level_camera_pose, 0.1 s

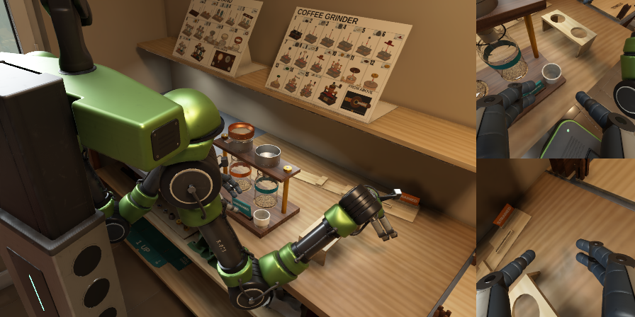R 419 698 802, 60 77 21, 4 24 -97, 63, tips 0 -40 145, 12 39 147, -12 39 147. L -6 679 876, 71 71 -1, -2 1 -100, 62, tips 0 40 146, 12 -39 146, -12 -39 146. Base. Camera 1623, 0 52 85, 100 0 0
R605675450560577521504524403063t500500500i500500500m500500500 L498670469571571499498501400062t500500500i500500500m500500500 B500500500

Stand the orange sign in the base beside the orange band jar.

R606675451559577522503525403050t500509500i500491500m500491500 L499670469571571499498501400063
